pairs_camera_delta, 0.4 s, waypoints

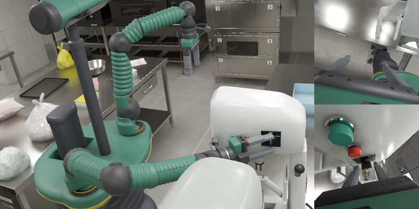R 395 138 1191, 96 -25 15, -16 -87 -47, 48. L 162 -169 1542, 14 87 47, -40 49 -78, 110. Base. Camera 2117, -15 -87 -47

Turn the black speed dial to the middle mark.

R: position x=-14 y=+3 z=-4 rotation rx=+0.0 ry=+0.2 rz=+0.2 grip=+13 | L: position x=+0 y=+0 z=+0
